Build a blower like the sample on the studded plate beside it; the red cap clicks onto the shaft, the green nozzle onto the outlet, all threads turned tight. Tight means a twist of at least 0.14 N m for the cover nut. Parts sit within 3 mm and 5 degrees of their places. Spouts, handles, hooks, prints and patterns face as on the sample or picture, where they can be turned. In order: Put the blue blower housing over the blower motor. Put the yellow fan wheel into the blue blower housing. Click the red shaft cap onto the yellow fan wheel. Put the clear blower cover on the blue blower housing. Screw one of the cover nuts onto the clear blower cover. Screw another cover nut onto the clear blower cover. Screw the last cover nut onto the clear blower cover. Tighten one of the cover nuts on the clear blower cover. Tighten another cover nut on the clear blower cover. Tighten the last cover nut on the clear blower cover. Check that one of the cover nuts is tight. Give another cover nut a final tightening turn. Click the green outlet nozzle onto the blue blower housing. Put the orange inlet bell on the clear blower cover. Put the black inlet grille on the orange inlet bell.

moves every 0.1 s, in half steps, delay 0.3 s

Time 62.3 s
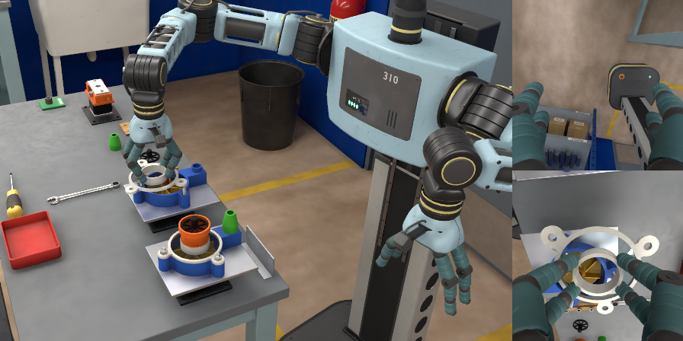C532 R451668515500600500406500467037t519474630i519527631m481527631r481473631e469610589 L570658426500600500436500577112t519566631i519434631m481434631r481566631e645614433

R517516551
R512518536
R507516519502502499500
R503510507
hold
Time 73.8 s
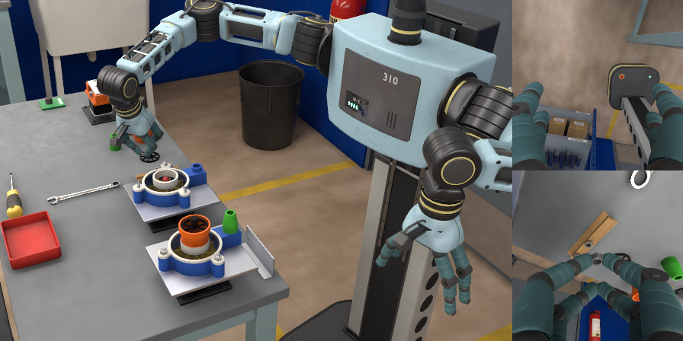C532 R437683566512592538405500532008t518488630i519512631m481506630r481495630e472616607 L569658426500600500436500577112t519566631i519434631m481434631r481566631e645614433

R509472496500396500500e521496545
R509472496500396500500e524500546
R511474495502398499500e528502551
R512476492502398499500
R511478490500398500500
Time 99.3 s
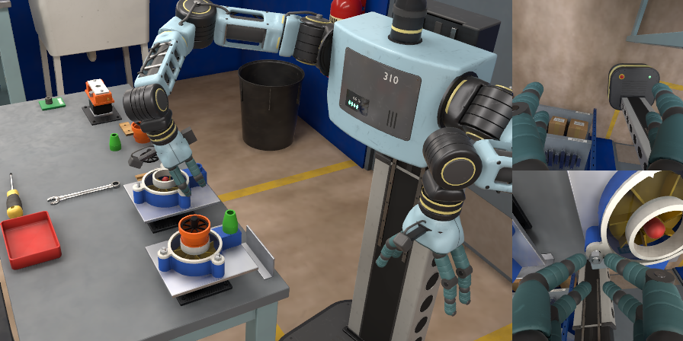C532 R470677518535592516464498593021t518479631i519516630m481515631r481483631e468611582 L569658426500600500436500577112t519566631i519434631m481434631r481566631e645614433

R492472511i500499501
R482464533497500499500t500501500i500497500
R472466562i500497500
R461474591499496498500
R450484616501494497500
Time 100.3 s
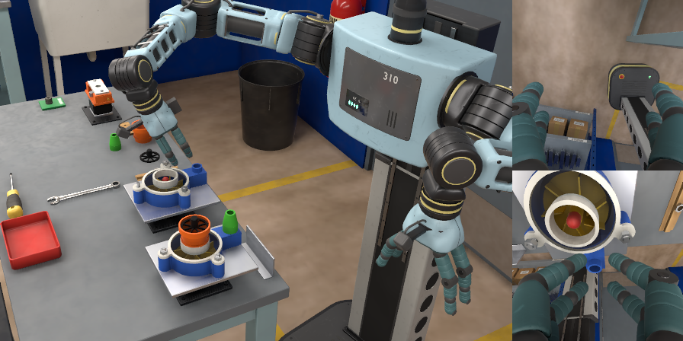C532 R459670539537592515461501592022t518481631i519519631m481519631r481481631e470611599 L570658426500600500436500577112t519566631i519434631m481434631r481566631e645614433

R453564612
R467586580
R481592549
R490584522501498502500
R498564510
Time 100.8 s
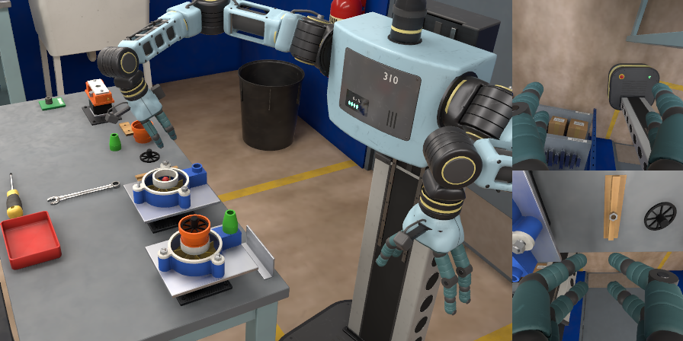C532 R448677566537591518455501589022t518481631i519519631m481519631r481481631e475615614 L570658426500600500436500577112t519566631i519434631m481434631r481566631e645614433

R502542504
R503524501
R503510501
hold
hold
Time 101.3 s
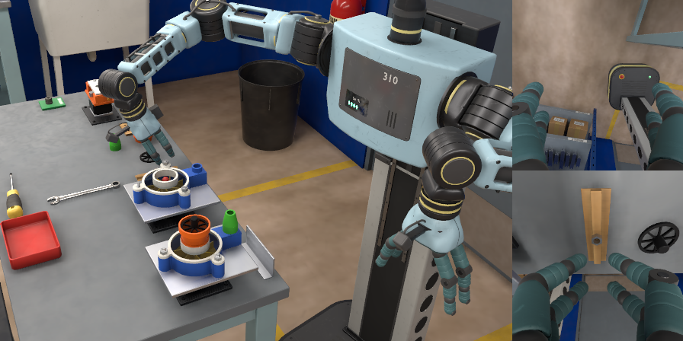C532 R446692570536591519454500589022t518481631i519519631m481519631r481481631e475619614 L569658426500600500436500577112t519566631i519434631m481434631r481566631e645614433

hold
hold
hold
R502498499
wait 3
R503510501
R503520501
R503532501
R503534501
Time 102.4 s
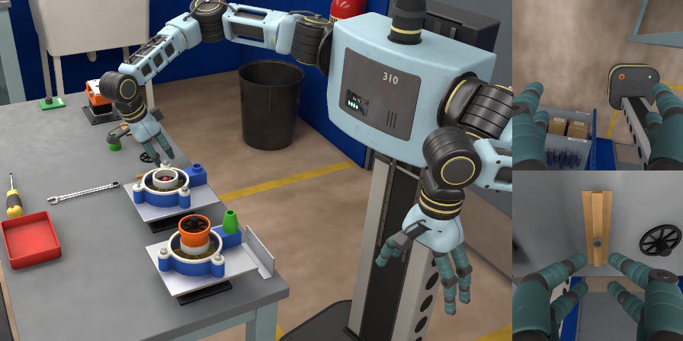C532 R446693570536591519454500589022t518481631i519519631m481519631r481481631e475619614 L569658426500600500436500577112t519566631i519434631m481434631r481566631e645614433

R503528501
R501518502
R501510502
hold
hold
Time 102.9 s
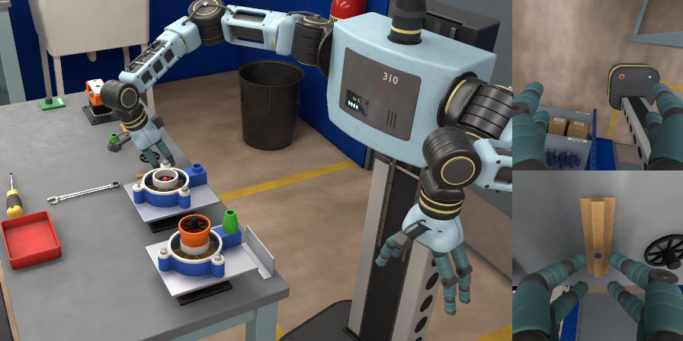C532 R446699570536591519454500589022t518481631i519519631m481519631r481481631e474621613 L569658426500600500436500577112t519566631i519434631m481434631r481566631e645614433

hold
Rt500505500i500494500m500494500r500506500
R503498501
Rt500505500i500494500m500494500r500506500
Rt500505500i500494500m500494500r500506500
Rt500505500i500494500m500494500r500506500
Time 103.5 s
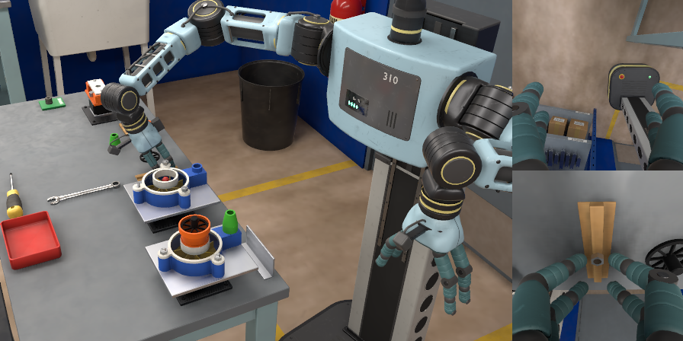C532 R446700570536591519454500589020t518482631i519518631m481518631r481482631e474621612 L569658426500600500436500577112t519566631i519434631m481434631r481566631e645614433

Rt500499500i500499500m500494500r500506500
Rm500494500r500506500
Rt500504498i500493497m500497498r500503498
Rt500510497i500487495m500492495r500508495
Rt500513495i500482492m500486492r500513492
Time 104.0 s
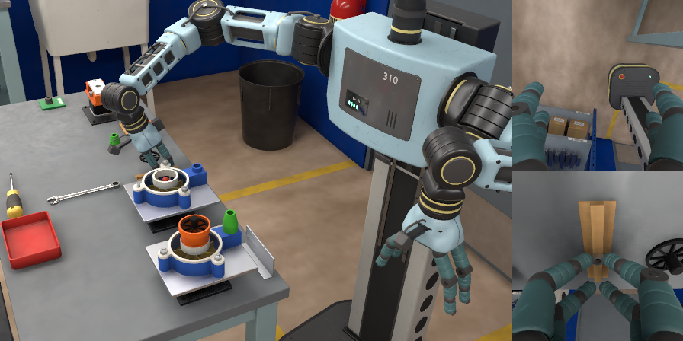C532 R446700570536591519454500589010t518487632i519513632m481509631r481491631e474621613 L569658426500600500436500577112t519566631i519434631m481434631r481566631e645614433

Ri500481492r500514493
Rm500487493
hold
Ri500481491
hold
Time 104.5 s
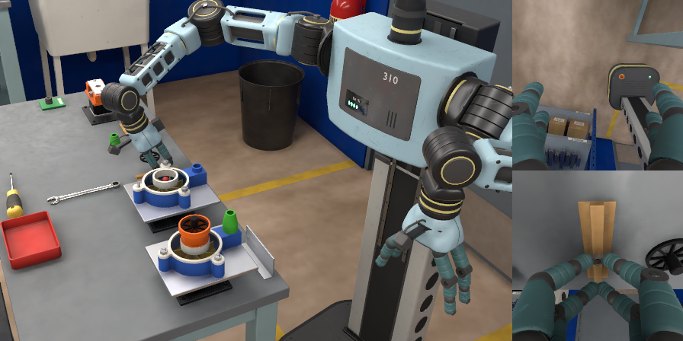C532 R446700570536591519454500589008t518488631i519512632m481506630r481494630e474621613 L569658426500600500436500577112t519566631i519434631m481434631r481566631e645614433

hold
R503486501
R503470501500498500500
R502450499500488500500e504482503
R502438499500474500500
R502434499500450500500
R503434501500428500500
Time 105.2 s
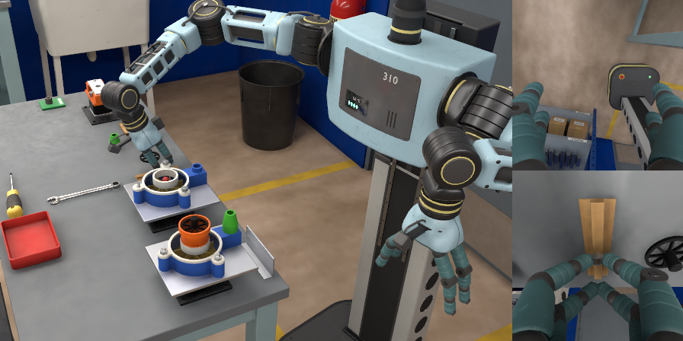C532 R446698570536591519454500589008t518488631i519512632m481506630r481494630e474621613 L569658426500600500436500577112t519566631i519434631m481434631r481566631e645614433

R504440498502410499500
R505444497502402499500
R504450494502398499500e504480503
R505452491500396500500
R505456487502396499500
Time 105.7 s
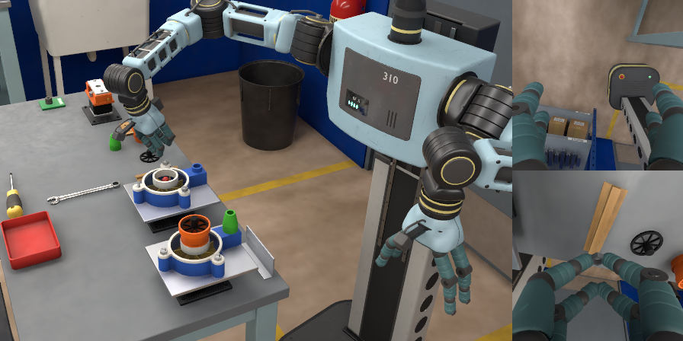C532 R446685570526592530424500565008t518488631i519512632m481506630r481494630e475617614 L569658426500600500436500577112t519566631i519434631m481434631r481566631e645614433

R504460480502398499500
R504466476502398499500
R503472474499398498500
R503476472499398498500
R502480471500396500500e514500525
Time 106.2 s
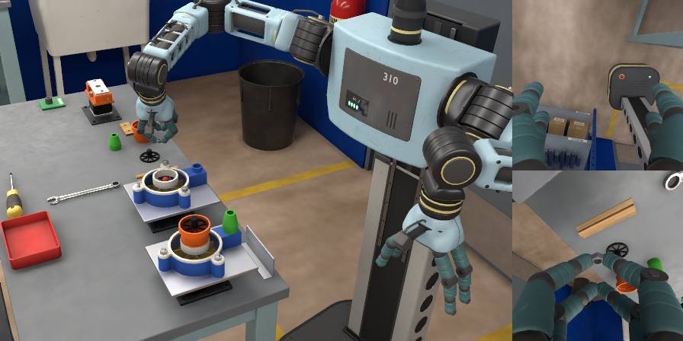C532 R446675568497591541400500494008t518488631i519512632m481506630r481494630e476614616 L570658426500600500436500577112t519566631i519434631m481434631r481566631e645614433

R503484468500396500500e515500524
R503488468500396500500
R502490466500398500500
R500492467500398500500
R500494467500396500500
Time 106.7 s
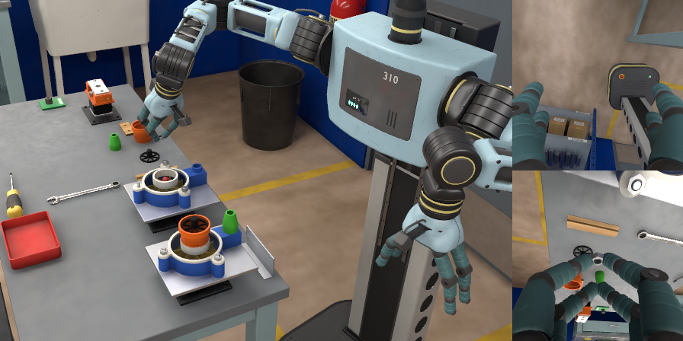C532 R445670561471591528431500427008t518488631i519512632m481506630r481494630e479614620 L569658426500600500436500577112t519566631i519434631m481434631r481566631e645614433

R498496468500396500500
R498498468498396501500
R498498468498396501500
R497498466498396501500
R497498466500396500500
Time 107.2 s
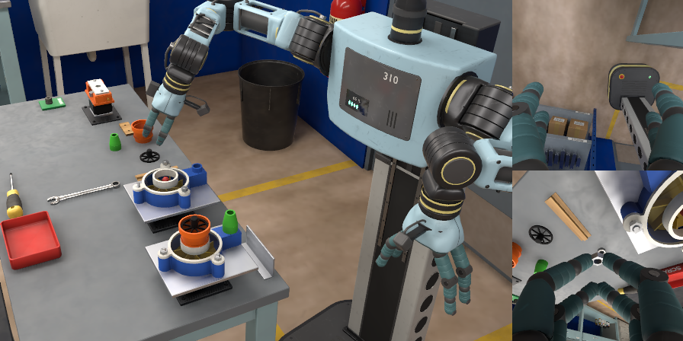C532 R445669553460592501500500400008t518488631i519512632m481506630r481494630e484618628 L570658426500600500436500577112t519566631i519434631m481434631r481566631e645614433

R496500464500396500500
R496498462498396501500
R495498460498396501500
R494498459498396501500
R495498456498396501500e465474454
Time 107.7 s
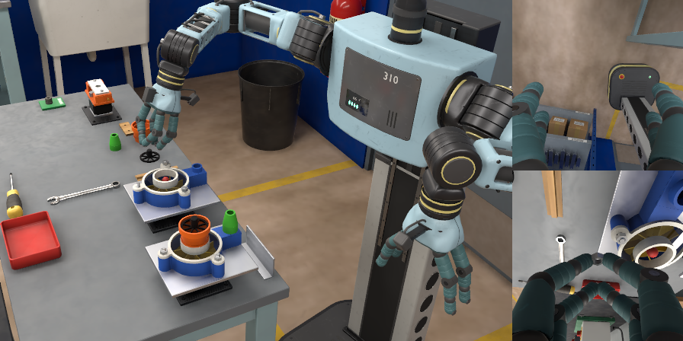C532 R444669545471592473569500427008t518488631i519512632m481506630r481494630e487620632 L570658426500600500436500577112t519566631i519434631m481434631r481566631e645614433

R495498452498396501500e457468441
R495498447496396502500e453464427
R494498441496400502500e450466411
R495500432498416501500
R496504425499436503500
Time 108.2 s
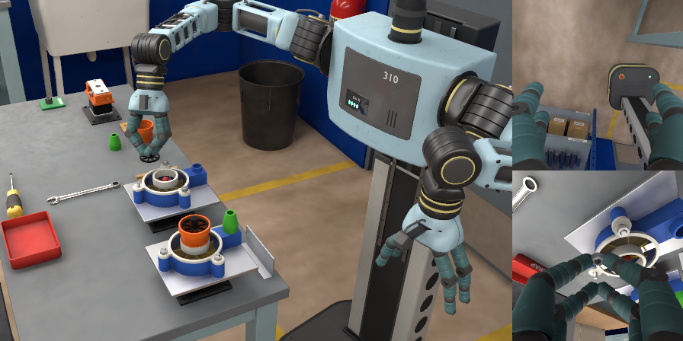C532 R444669536499592460600499494008t518488631i519512632m481506630r481494630e481616625 L569658426500600500436500577112t519566631i519434631m481434631r481566631e645614433

R498512426499460503500
R500518438
R499518461
R500516482
hold
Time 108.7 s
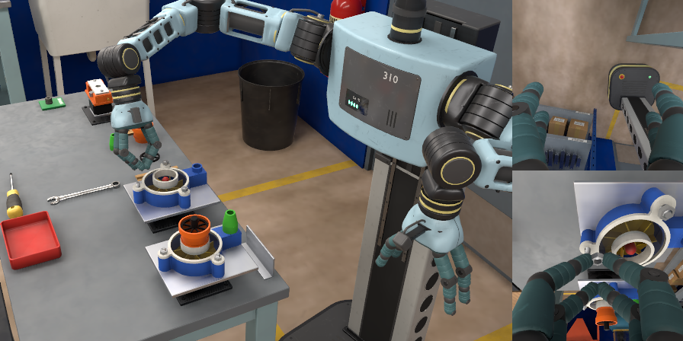C532 R443670521520592465587499549008t518488631i519512632m481506630r481494630e472611605 L569658426500600500436500577112t519566631i519434631m481434631r481566631e645614433

hold
hold
R501500502
hold
hold
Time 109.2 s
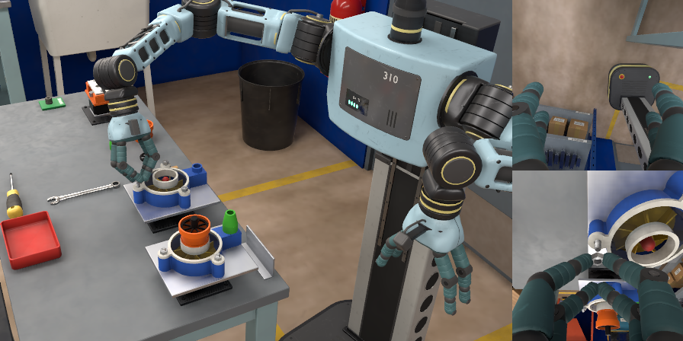C532 R442673516521592465586500552008t518488631i519512632m481506630r481494630e470612600 L570658426500600500436500577112t519566631i519434631m481434631r481566631e645614433

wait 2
R502500504499500498500
R500502504501500497500
R500504504501500497500
R502506504
R504508503
R503510501
R503510501
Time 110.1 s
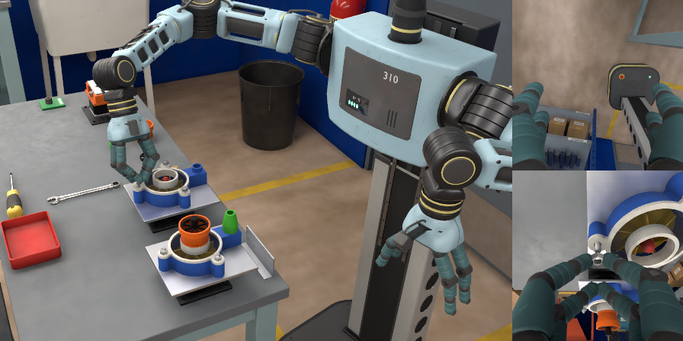C532 R442674516522591466586499552008t518488631i519512632m481506630r481494630e470612600 L570658426500600500436500577112t519566631i519434631m481434631r481566631e645614433

R501510502
R501510502
R501510502
hold
hold
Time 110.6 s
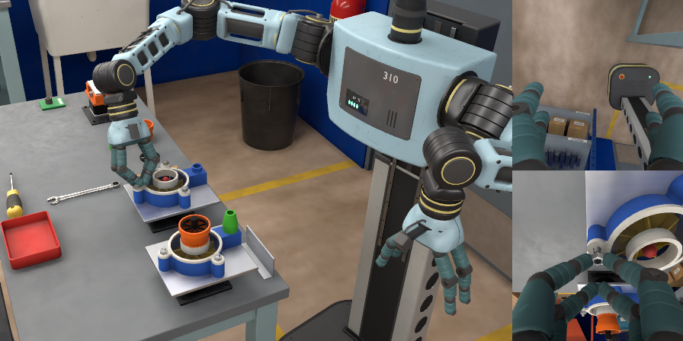C532 R442676516522591466586499552008t518488631i519512632m481506630r481494630e470613600 L570658426500600500436500577112t519566631i519434631m481434631r481566631e645614433

R501498502
hold
hold
hold
hold
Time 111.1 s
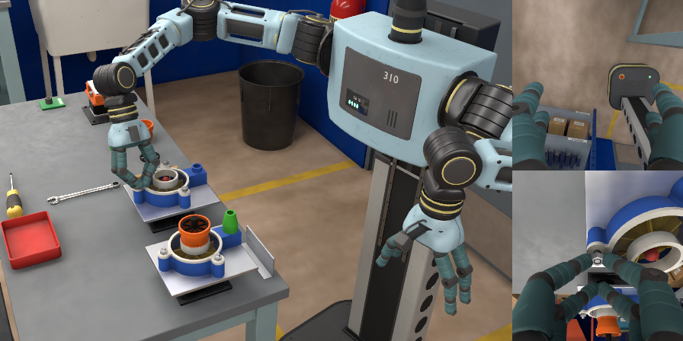C532 R442677516522591466586499552007t518488631i519512632m481506630r481494630e470613600 L570658426500600500436500577112t519566631i519434631m481434631r481566631e645614433

hold
R498500501500532500500
R496500500500568500500
R492500502500604500500
R490500502500626500500e515486542
R490500502498638501500e512476525
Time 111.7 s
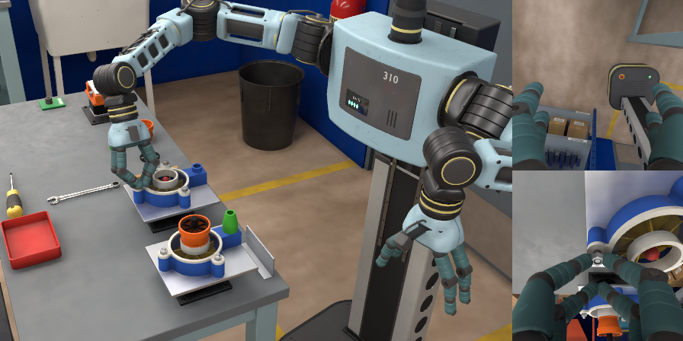C532 R442677516521591465588499548007t518488631i519512632m481506630r481494630e470613600 L570658426500600500436500577112t519566631i519434631m481434631r481566631e645614433

R489500505498642501500
R491500509498644501500e498484486
R492500511498644501500e491488467
R493498512498646501500
R496496515498646501500
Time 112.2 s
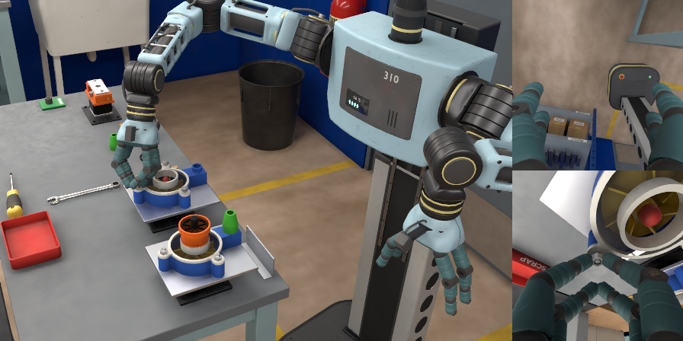C532 R439677516486592463593499464007t518488631i519512632m481506630r481494630e473610607 L570658426500600500436500577112t519566631i519434631m481434631r481566631e645614433

R499498516499646503500
R501498517499646503500e488484404
R505498515501646502500e493488400
R507498514501646502500e497496404
R510498513501644502500e500508410
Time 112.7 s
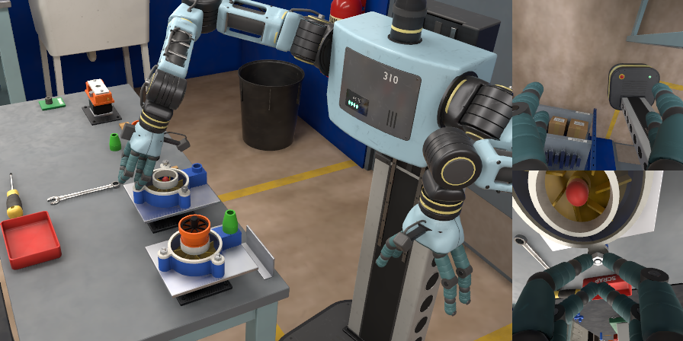C532 R437677519461592493514499401008t518489631i519512632m481506630r481494630e470607596 L570658426500600500436500577112t519566631i519434631m481434631r481566631e645614433

R512498512501644502500e502516420
R513498509501644502500e505520429
R514498507501644502500e508514437
R515498504501644502500t500510496i500480490e507518448
R515498500501642502500e506520462
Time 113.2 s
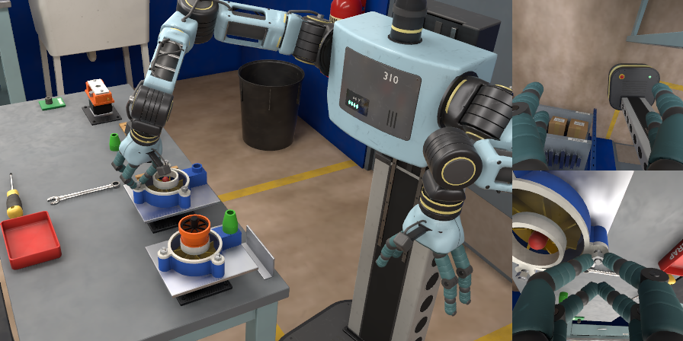C532 R438677523475591532421499439008t518489631i519512632m481506630r481494630e469607577 L570658426500600500436500577112t519566631i519434631m481434631r481566631e645614433

R514498498499642503500
R514498496499642503500
R510498493500644500500
R509498491500642500500e493510532
R507498490500630500500
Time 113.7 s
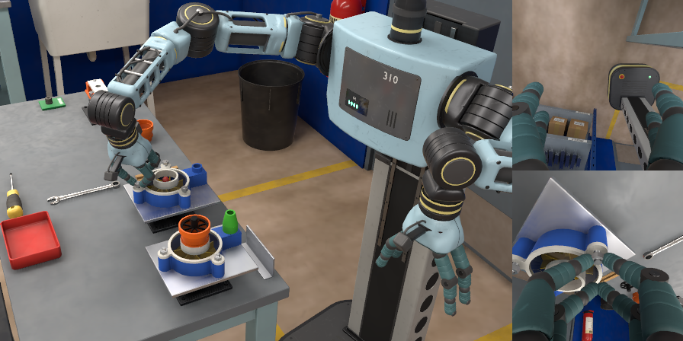C532 R442677523515591538408499539008t518488631i519512632m481506630r481494630e470611568 L569658426500600500436500577112t519566631i519434631m481434631r481566631e645614433

R506496493500612500500
R503496496500574500500
R502496499500538500500
hold
hold
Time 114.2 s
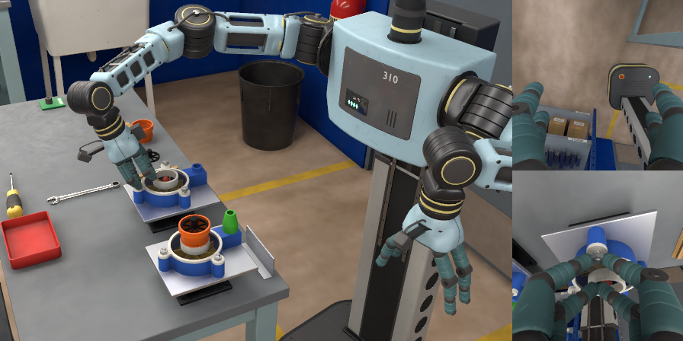C532 R444677520540591509481499598008t518488631i519512631m481506630r481494630e469613575 L570658426500600500436500577112t519566631i519434631m481434631r481566631e645614433

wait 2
Rt500506498i500490496m500493497r500507497
Rt500501500i500501500m500499500r500499500
Rt500498500i500502500m500502500r500498500
Rt500496500i500504500m500504500r500496500
Rt500491499i500508499m500511500r500490500
R501500502m500511501r500489501
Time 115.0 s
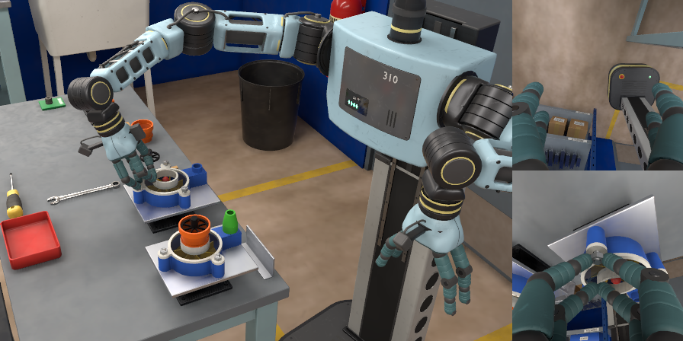C532 R444677520541591502498499600009t518487631i519513632m481506630r481494630e468613578 L569658426500600500436500577112t519566631i519434631m481434631r481566631e645614433

Rt500497500i500504500m500509501
Ri500501500
R503494501m500503500r500497500
R504482503
R502470504
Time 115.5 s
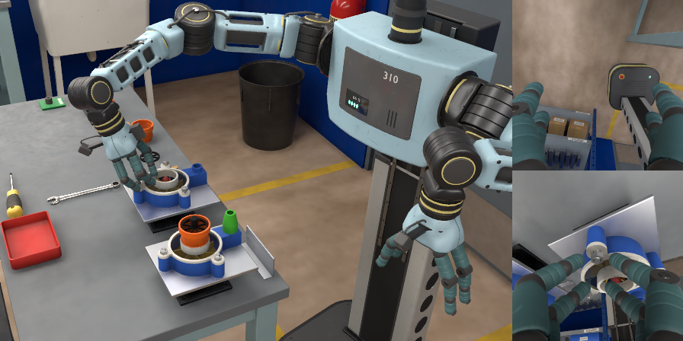C532 R444677519541591502498498600026t518479631i519520631m481517631r481483631e468613578 L570658426500600500436500577112t519566631i519434631m481434631r481566631e645614433

R501462502
R501464502
R503472501
R501482502
hold
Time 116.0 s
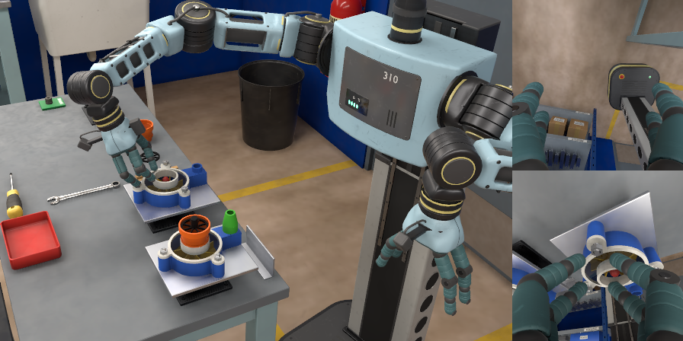C532 R444673520541591502498499600025t518480631i519521631m481520631r481480631e468612579 L570658426500600500436500577112t519566631i519434631m481434631r481566631e645614433

hold
hold
hold
hold
R502500504
hold
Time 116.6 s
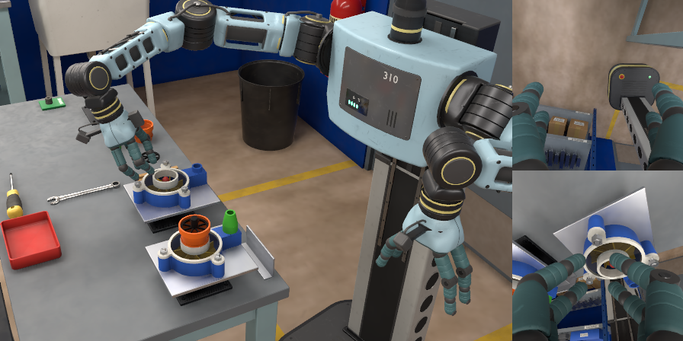C532 R444670520541591502498498600025t518480631i519521631m481520631r481480631e469611579 L570658426500600500436500577112t519566631i519434631m481434631r481566631e645614433

hold
Rt500498501i500502501m500502501r500498501
Rt500487503i500513503m500513503r500487503
Rt500471503i500529503m500530503r500470503
Rt501462500i500539500m500540500r500461500
Rt501468497i500534497m500534497r500466497
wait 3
